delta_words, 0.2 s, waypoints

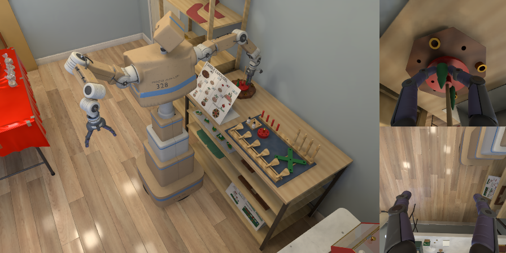R -441 1072 936, 0 100 0, 85 0 52, 126, tips 0 -74 146, 0 74 147. L 495 1340 1802, -8 100 2, -7 1 -100, 20, tips 0 17 146, 0 -19 146. Base. Camera 1417, 1 72 70, 100 -2 0

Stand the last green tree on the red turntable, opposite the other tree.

R right 0 tipaway 0 L down 5 away 1 close 15t500484493i500523491 B500500500
